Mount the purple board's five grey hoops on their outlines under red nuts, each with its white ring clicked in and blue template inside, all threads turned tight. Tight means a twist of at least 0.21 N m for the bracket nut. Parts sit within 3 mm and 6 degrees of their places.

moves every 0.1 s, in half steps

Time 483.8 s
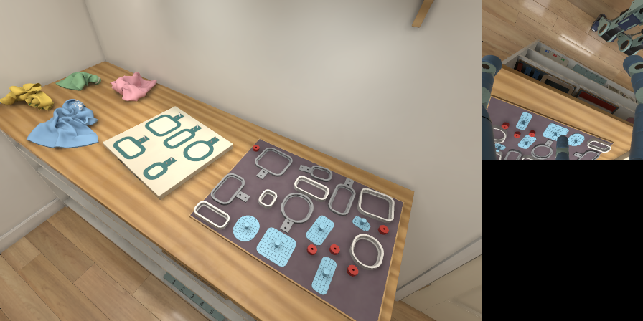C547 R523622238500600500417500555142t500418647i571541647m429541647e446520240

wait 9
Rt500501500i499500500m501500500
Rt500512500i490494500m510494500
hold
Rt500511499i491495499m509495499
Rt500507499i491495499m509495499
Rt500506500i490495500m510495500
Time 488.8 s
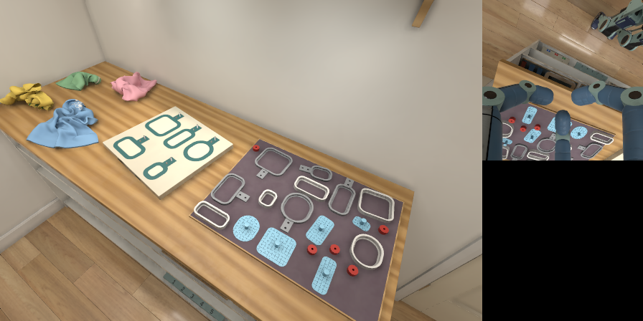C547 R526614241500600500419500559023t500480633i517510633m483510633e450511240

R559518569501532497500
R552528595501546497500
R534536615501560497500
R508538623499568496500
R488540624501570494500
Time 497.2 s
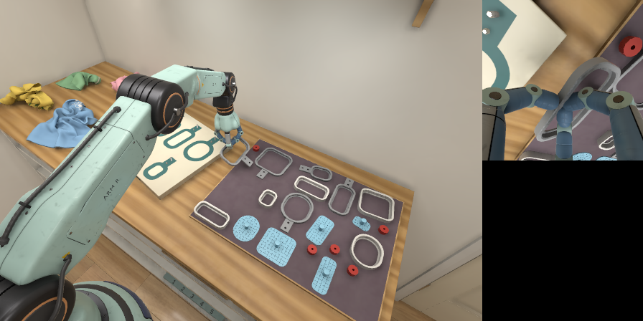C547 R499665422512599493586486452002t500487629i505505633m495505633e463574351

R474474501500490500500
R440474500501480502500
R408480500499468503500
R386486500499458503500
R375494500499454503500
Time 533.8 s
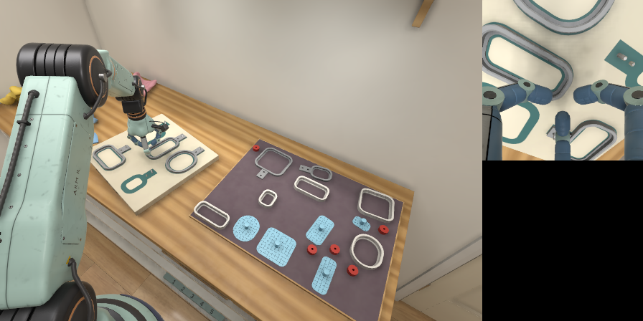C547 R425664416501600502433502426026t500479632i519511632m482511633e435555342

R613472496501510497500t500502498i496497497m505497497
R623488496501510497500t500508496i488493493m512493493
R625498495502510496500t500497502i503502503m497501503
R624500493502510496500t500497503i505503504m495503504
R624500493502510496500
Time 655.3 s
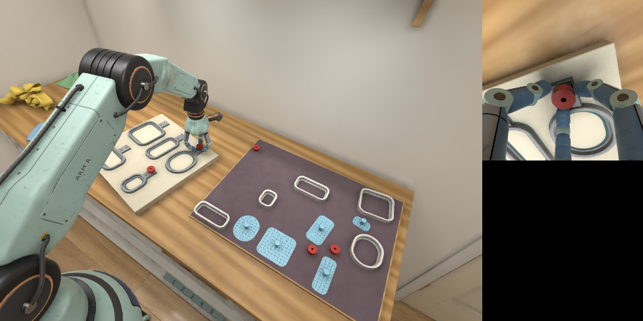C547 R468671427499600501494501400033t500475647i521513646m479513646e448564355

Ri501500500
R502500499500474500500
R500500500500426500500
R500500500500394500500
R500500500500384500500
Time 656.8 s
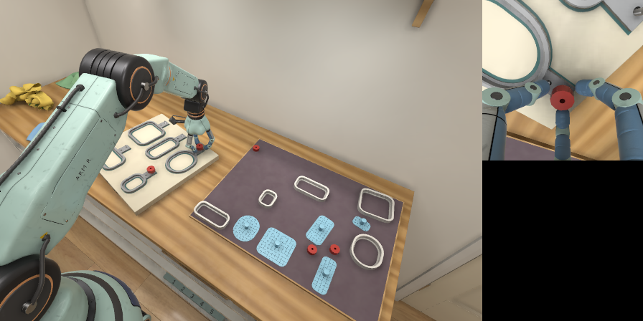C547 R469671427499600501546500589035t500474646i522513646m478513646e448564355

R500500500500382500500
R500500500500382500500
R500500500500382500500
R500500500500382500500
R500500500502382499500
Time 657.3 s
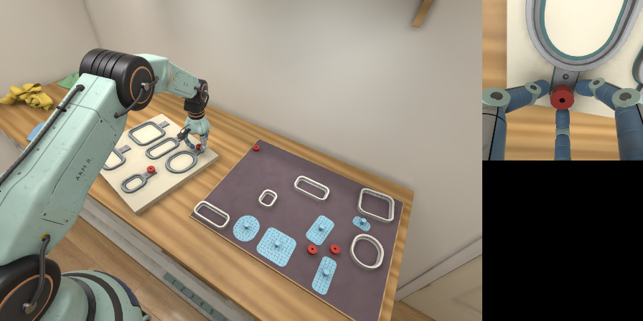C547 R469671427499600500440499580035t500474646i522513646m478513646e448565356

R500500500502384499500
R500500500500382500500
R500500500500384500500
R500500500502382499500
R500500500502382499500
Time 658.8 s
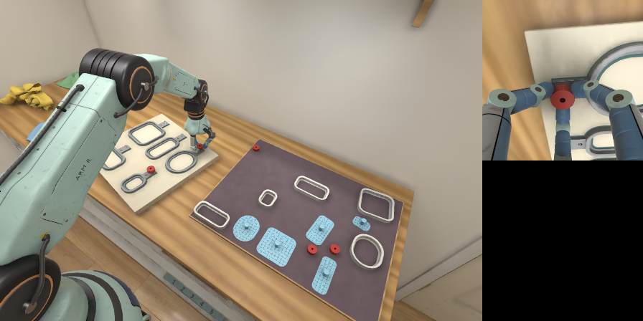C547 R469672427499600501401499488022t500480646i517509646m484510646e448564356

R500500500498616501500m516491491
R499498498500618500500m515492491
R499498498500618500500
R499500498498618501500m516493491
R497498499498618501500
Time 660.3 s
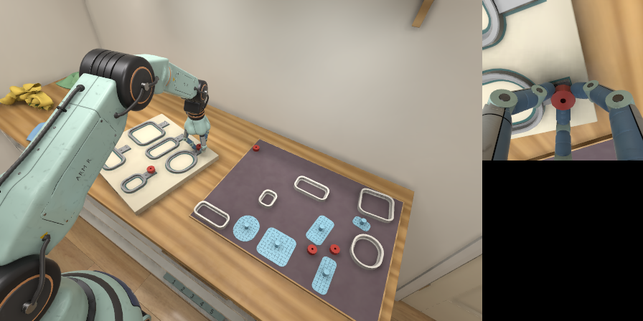C547 R469672427499600500600501490021t500481646i516510646m485510646e448565356

R498498501500618500500
R499498503500616500500
R501500502498616501500
R500500500498616501500
R500500500500618500500
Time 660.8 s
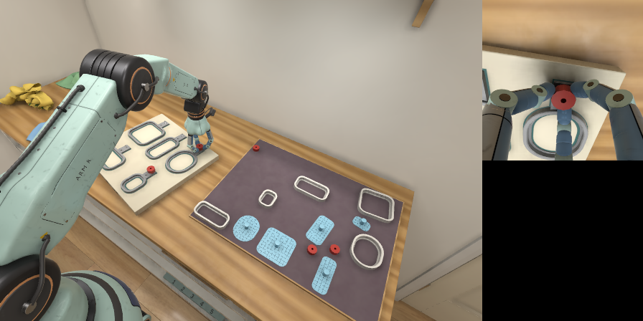C547 R469672427499600500535501406021t500481646i517509646m486511646e448565356

R500500500500592500500
R500498500500544500500
Rt500510495i485493493m512494494
Rt500508497i488495495m509495496
Rt500508496i487495494
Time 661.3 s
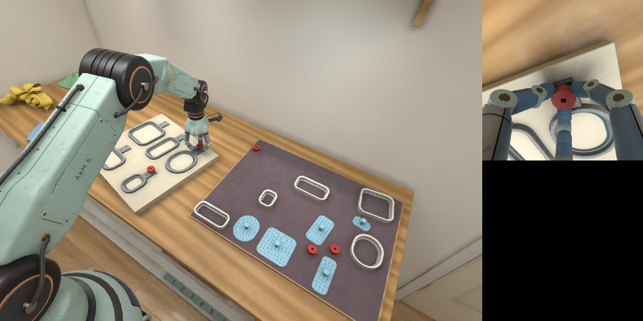C547 R469672427499600501493501400022t500481646i517509646m486511646e448564356

hold
Rm510495495
R502498499
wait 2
Rt500504498i494497497m505498497
Rt500501500i500500501m501500500
Rt500498500i502501500m498501500
Rt500496500i504502500m497502500
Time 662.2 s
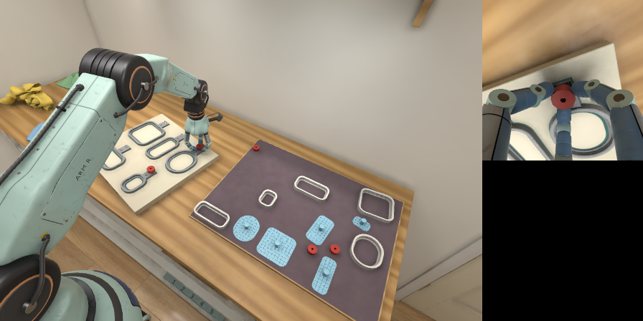C547 R469672427499600501494501400026t500479647i519510647m483512647e448564355

Rt500496499m497502499
Rt500497500m498502500
Ri502501500m497501500
Ri501501500m497500500
R500500500500474500500t500499500m497500500
R500500500500426500500
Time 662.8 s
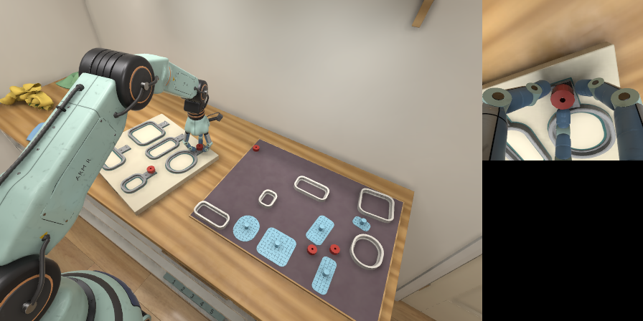C547 R469671427499600501501501400033t500475646i522512647m479513646e448564355

R500500500500394500500
R500500500500384500500
R499500498502384499500
R499502498502384499500
R500500500500384500500
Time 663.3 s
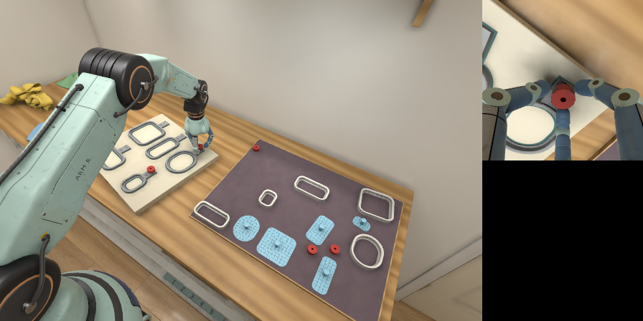C547 R469672426500600501588501452035t500475646i522513647m478513646e448564355

R501500502500384500500
R500500500500384500500
R500500500500384500500
R500500500500384500500
R500500500501384502500
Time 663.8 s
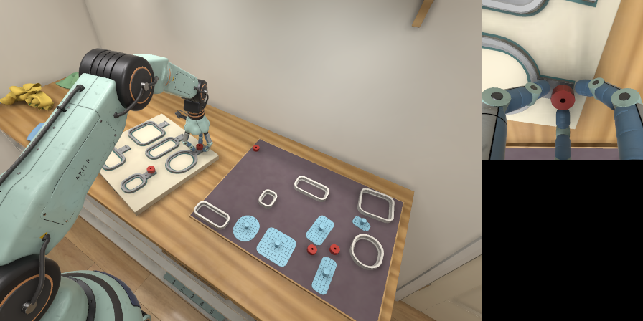C547 R469672427500600500582500557035t500475646i522513647m478513646e448565356

R500500500501382502500
R500500500502384499500
R500500500502384499500
R500500500500384500500
R500500500500384500500
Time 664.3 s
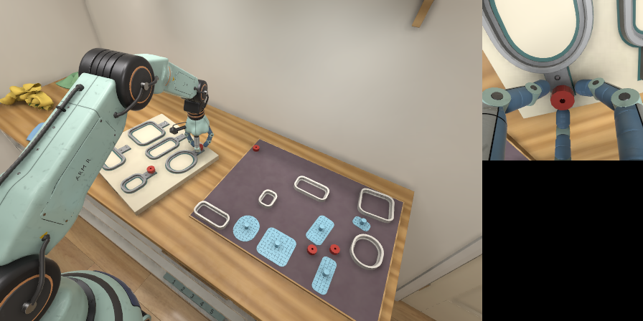C547 R469672427499600501485499599035t500475646i522513647m478513646e448565356

R500500500500384500500
R500500500502384499500
R500500500502384499500
R500500500500384500500
R500500500500384500500
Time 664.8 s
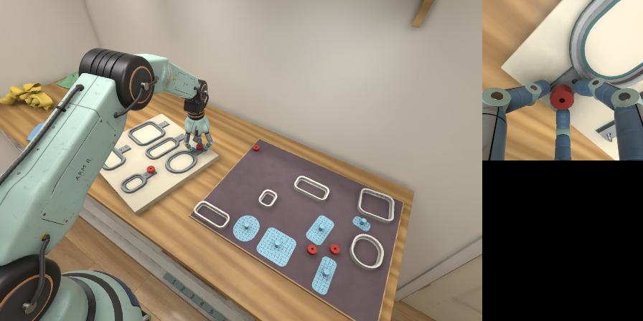C547 R469672427499600500405499531035t500475646i522513647m478513646e448565356

R500500500502384499500
R500500500502384499500
R500500500500382500500t500504500i496498500m503497500
R500500500500384500500
R500500500500410500500t500504500i496498500m503498500
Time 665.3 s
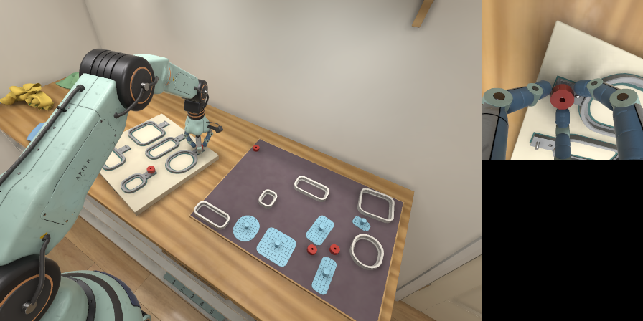C547 R469672427499600500430500429030t500477646i520511647m480512646e448565356

R500500500500458500500t500504500i496497500m504498500
R500500500500516500500t500504500i496497500m504498500
R500500500500572500500t500499500i496497500
R500500500500604500500t500502499i496498498m503498499
R500502500500614500500t500509496i487494493m510493494
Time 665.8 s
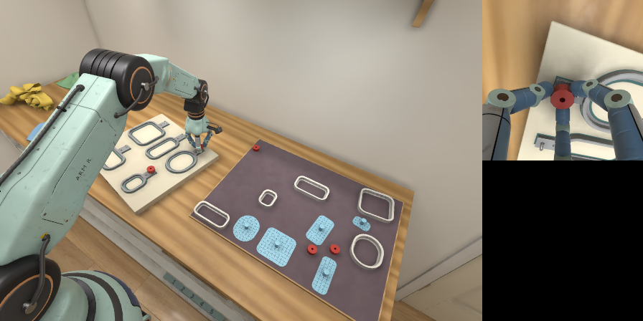C547 R469672427499600500413500451024t500479647i518508647m483510647e448565356

R500500500500616500500t500517492i480491488m517489489
R500500500498616501500t500518492i478491487m520488488
R500498500498614501500t500516492m519488488
R498498501500614500500
R498498501500614500500i478491488m519486488
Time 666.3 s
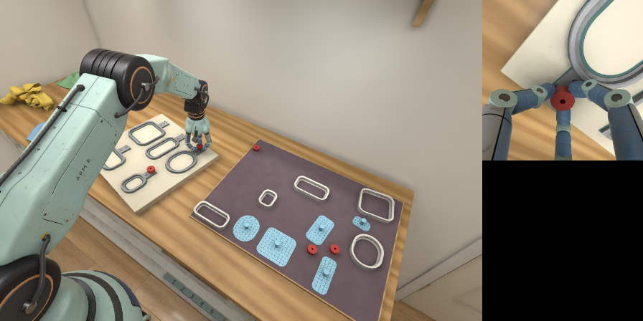C547 R469672426499600501416499555020t500482646i516507646m484510646e448564355

R500498500498614501500i478492488
R500498500498614501500
R500498500500616500500
R500498500500616500500
R500498500498614501500
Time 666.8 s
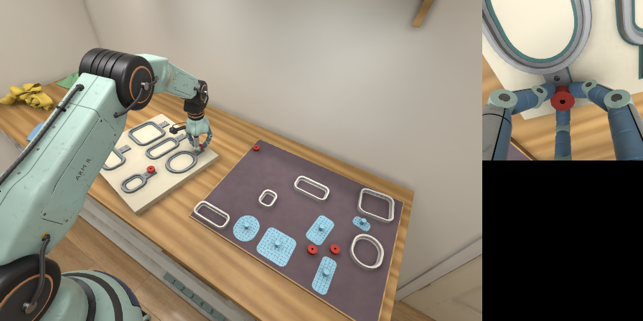C547 R469672427500600501510499599020t500482646i516508646m484510646e448564356

R500498500498614501500
R500498500500616500500
R500498500500588500500
R502498499500542500500i478493488m518486488
hold
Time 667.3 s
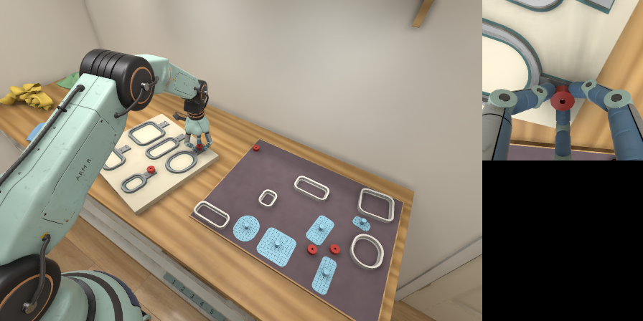C547 R469672427499600501581500559020t500482646i516508646m484510646e448565356

hold
R501498497500512500500
R501498497500526500500
R500498500500532500500
R502498499500532500500
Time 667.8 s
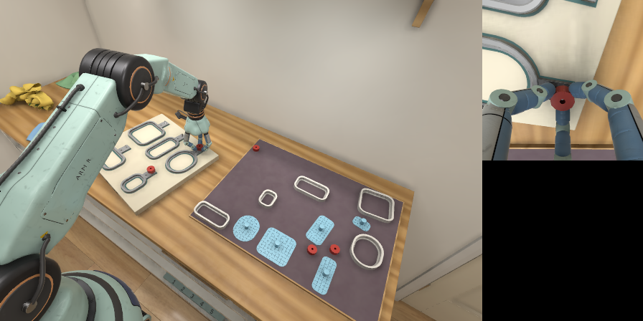C547 R469672427500600501589500545020t500482646i516508646m484510646e448565356

R501498497500532500500
R501498497498532501500i477494488m518485488
R501498497498532501500
R501498497500532500500
R501498497500532500500
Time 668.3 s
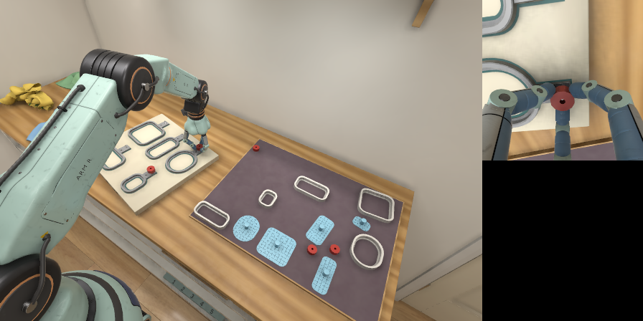C547 R469672427499600500599500516020t500482646i516508646m484509646e448565356

R501498497500532500500
R501498497500532500500
R501498497500532500500
R501498497500532500500
R499498498500532500500
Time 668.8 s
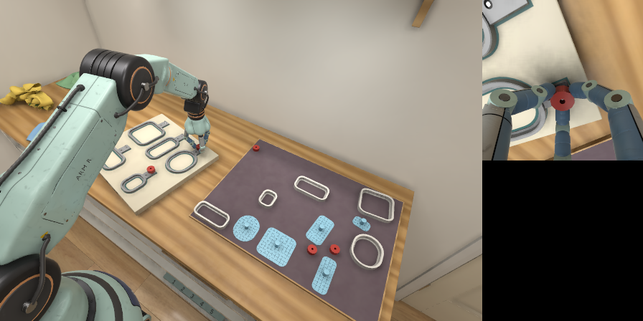C547 R469672427500600501599501486020t500482646i516508646m484509646e448565356

R499498498500532500500
R501498497498532501500
R501498497498532501500
R499498498500534500500
R499498498500534500500
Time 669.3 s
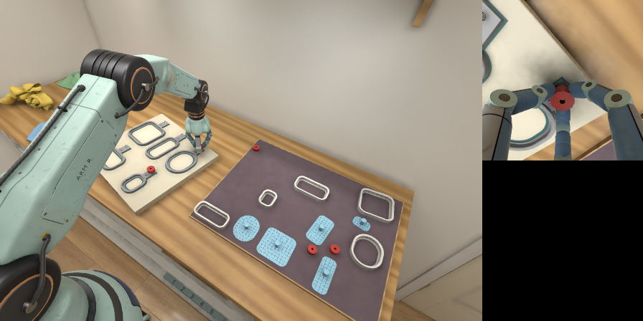C547 R469672427499600500590501457020t500482646i516508646m484510646e448565356

R499498498500532500500i476495488
R499498498500532500500
R499498498500532500500
R499498498500524500500i475497487m517482488
R499498498500516500500
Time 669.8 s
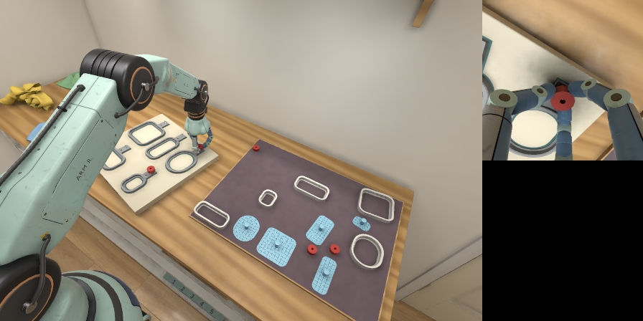C547 R469672427499600501575501434020t500482645i517506646m485511646e448565356

R499498498500512500500
R499498498500512500500i474499487m516481487
R499498498500512500500
R499498498500510500500
R499498498500510500500i473500487m516480487
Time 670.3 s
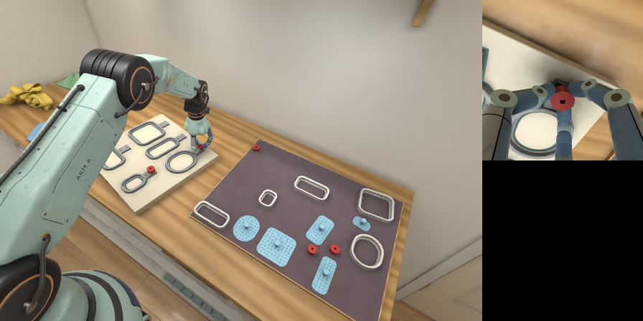C547 R469672427500600501568501427020t500482645i517507646m485511646e448565356

R499498498498512501500
R499498498498512501500
R499498498500512500500i473501487m515479487
R498498497500512500500
R498498497500512500500
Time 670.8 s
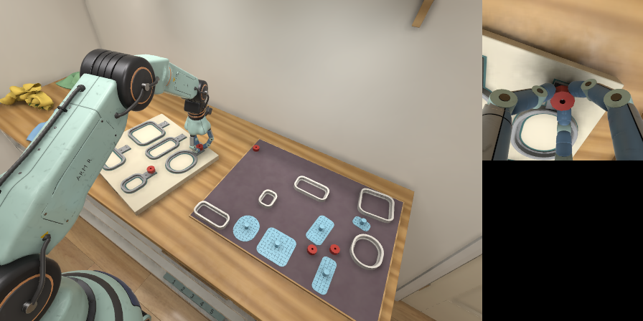C547 R469672427499600500560501420020t500482645i517507646m485511646e448565356

R499498498500512500500
R499498498500512500500
R498498497500512500500t501514493i473502487m514478487
R500500500500496500500
hold
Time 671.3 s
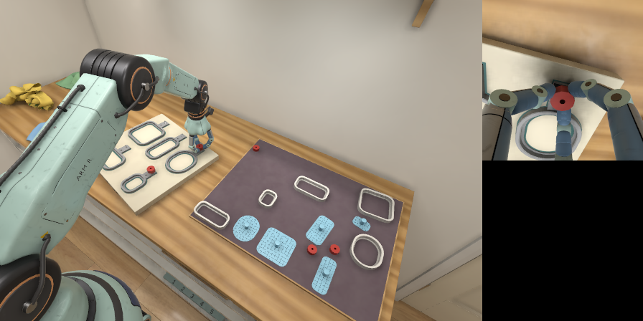C547 R469672427500600501556501417020t500482645i516507646m484511646e448565356

hold
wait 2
Rt500508497i485500494m510488494
Rt500501500i498500500m501499500
Rt500498500i502501500m498501500
R499500498t500496500i503503500m496501500
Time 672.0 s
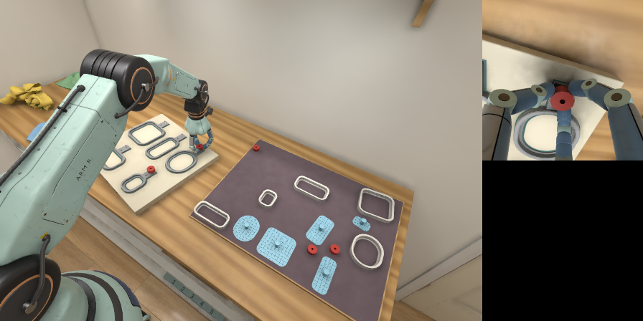C547 R469672427499600501557501418024t500480646i518507646m483512646e448565356

Rt500494500i505505500m494501500
Rt500493500i505506500
Rt500496500i504505500
Ri502503500
R500492500t500500501i500501500
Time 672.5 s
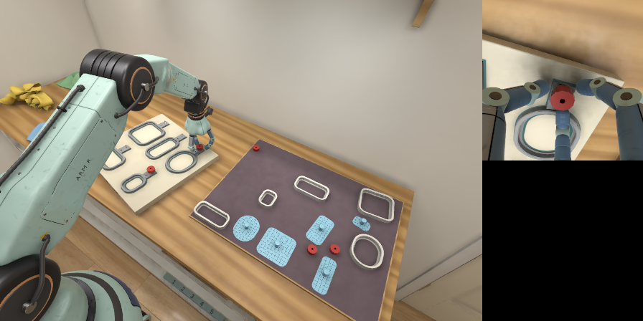C547 R469672427499600501557501418037t500474646i523513646m477513646e448565356

R500476500
R503454498500498500500t500501500i498499499m503498499
R513428491500492500500t500501500i499500500m500499500
R534426472500476500500t500500499m500500501
R564446442500454500500t500499500m499501500
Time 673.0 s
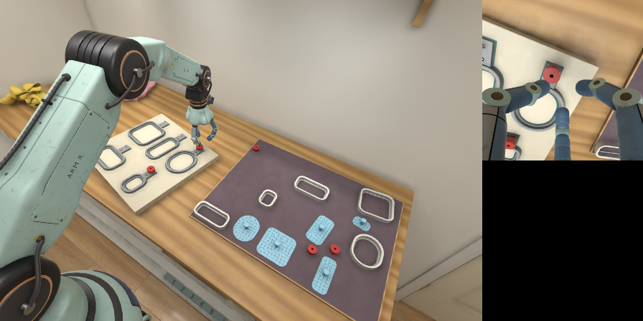C547 R474657422500600501568501426035t500474646i522513646m478513647e449555351

R587472422500438500500
R594488414500432500500
R594496414497432499500
R596498413497430499500
R596500413500430500500
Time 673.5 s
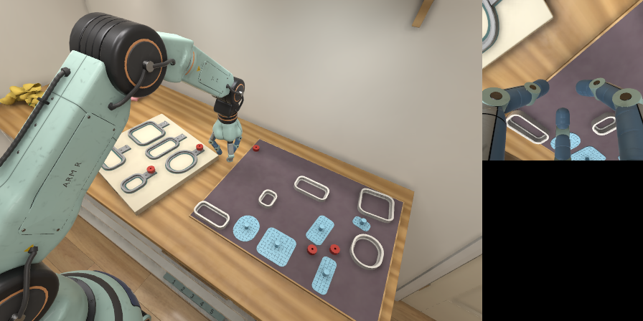C547 R500654398499600501598501482036t500474646i522513646m478513646e461545338

R596500413500430500500
R596500413499430498500
R596500413499430498500
R594500414499432498500
R594500414499430498500
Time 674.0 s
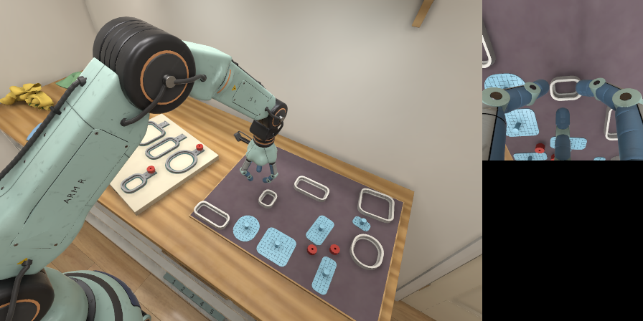C547 R526654374500600501589500546036t500474646i522513646m478513646e474542326

R596500413500430500500
R596500413500430500500
R596502413499430498500
R596502413499430498500
R595500416499430498500
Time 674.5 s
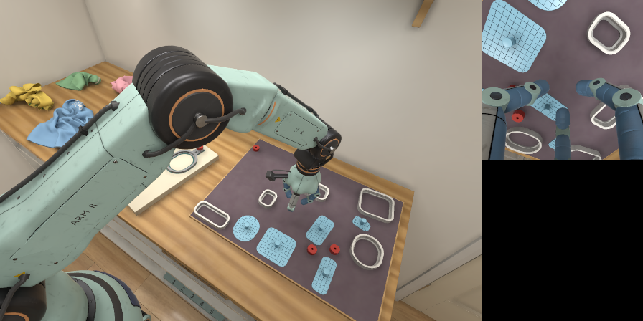C547 R553654349499600501541500591036t500474646i522513646m478513646e487547314

R594500414499430498500
R594506414499432498500
R594518414499432498500
R582534425499440498500
R559550445500456500500
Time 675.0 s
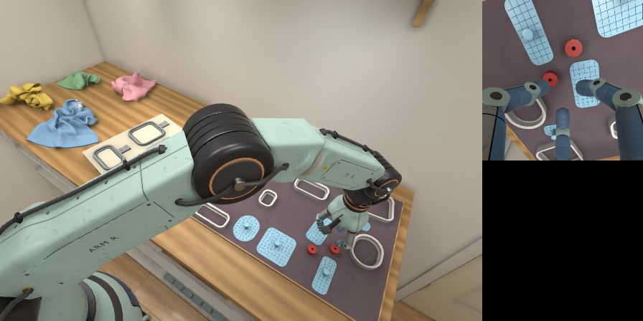C547 R577659327499600500482500598036t500474646i522513646m478513646e501560303

R538556467501472497500
R519548485501486497500
R505530497
R500512500
hold
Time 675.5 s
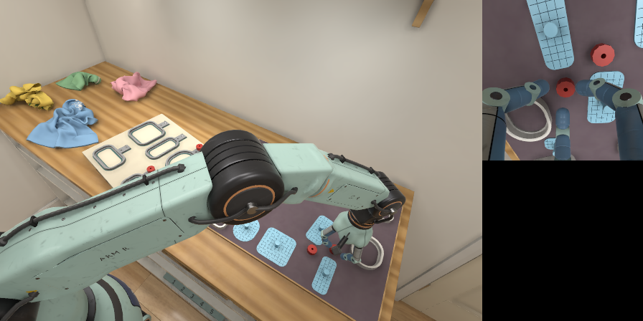C547 R580668324500600500472500596036t500474646i522513646m478513646e506569301

hold
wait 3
R499502503
hold
hold
hold
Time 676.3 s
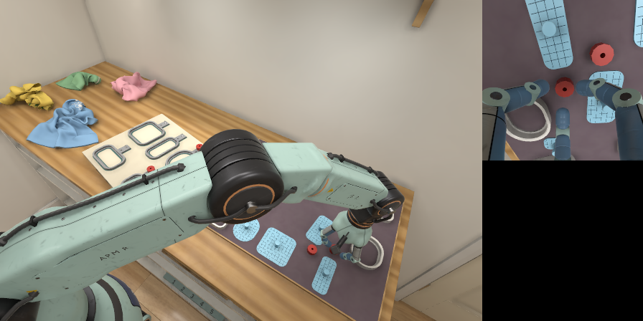C547 R580668324500600500473500596036t500474646i522513646m478513646e506569301

R503510508500498500500
R505524514500496500500
R504534509
R502534503
R500528500
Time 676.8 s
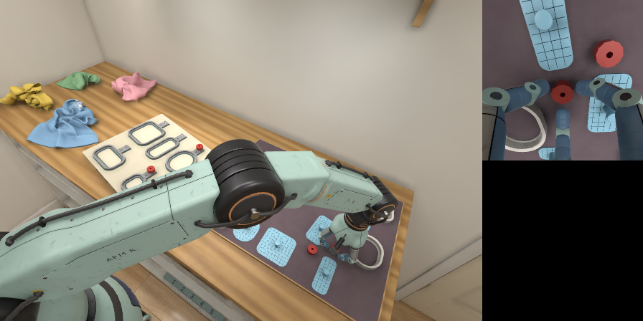C547 R581675326500600500471500596036t500474646i522513646m478513646e507575303

R500518500
R500508500
hold
hold
Rt500504500i497497500m503498500
hold
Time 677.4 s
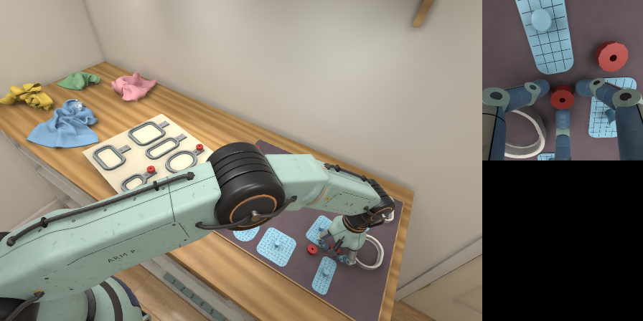C547 R581677326500600500471500596035t500474646i522513646m478513646e507576303

Rt500504500i496497500
Rt500504500i496498500m503498500
Rt500504500i496498500m503498500
Rt500504500i496498500m503498500
Rt500499500i498499500m504498500
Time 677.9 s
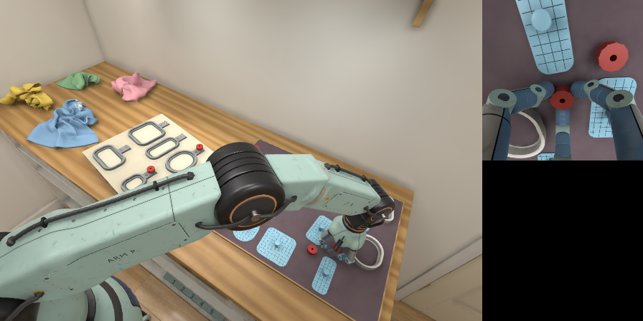C547 R581677326500600500471500596024t500480647i517510647m482511646e507576303

Rt500503499i496498498m503498499
Rt500508496i490494494m509495495
Rt500512495i486492492m513493493
Rt500509496i489494494m511494494
Ri490495496m510494495
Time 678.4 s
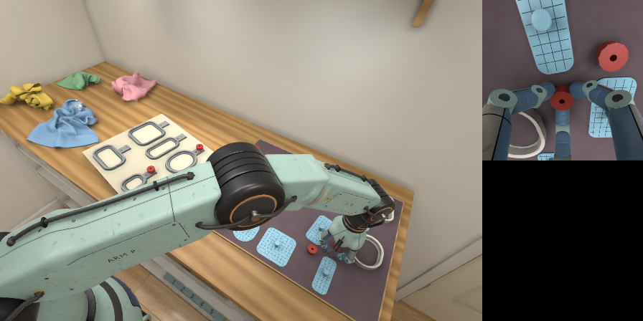C547 R581677326500600500471500596021t500481646i516509646m483510646e507576303

hold
hold
R500482500
R500462500
R495434506500498500500
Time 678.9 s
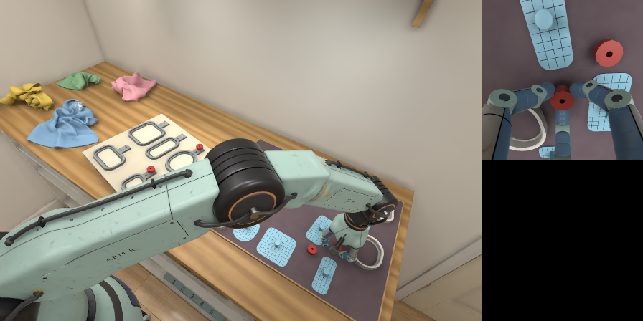C547 R581673326500600500471500596021t500481646i516509646m483510646e507573303

R483418514498492501500
R455424540498476501500i489494494m511493494
R426444565500462500500
R410468581500456500500i490495495m510494495
R403486585499452503500i489494495m511494495
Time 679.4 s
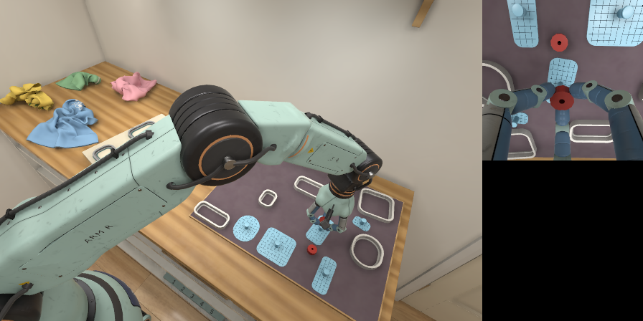C547 R566656339501600500448500585021t500481646i515509646m483509646e496554309

R405496584499452503500t500510496i488493494m513493494
R403498585501452502500t500511495i486492492m514492492
R401500586501450502500t500512495m515491492
R403500585501450502500i485492492
R403500585501452502500
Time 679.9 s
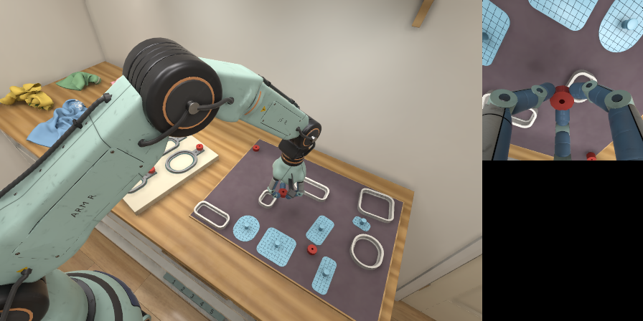C547 R540656363500600500414500552021t500482646i515508646m483510646e482546321

R405500584501452502500
R404500587500452500500t500509496i488494494m513493494
R401500586500450500500t500507497i491495496m510494495
R401500586501450502500
R403500585501452502500
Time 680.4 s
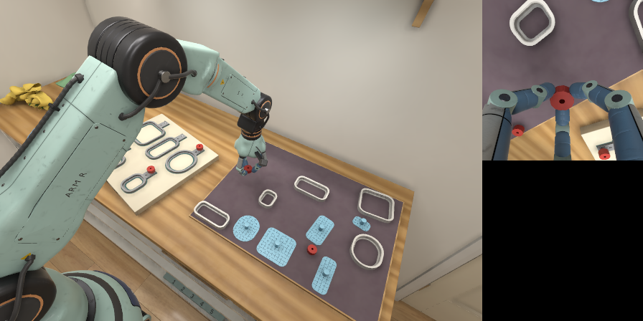C547 R513656387500600500400500508021t500481646i516509646m483510646e469544332

R403502585501452502500t500509496i488494494m512493494
R402502583501452502500t500508497i490495495m510494495
R403500585501452502500t500508496i489495494m511493494
R405500584501452502500t500508497i490495495m510494495
R403500585501450502500t500509496i489494494m512493494
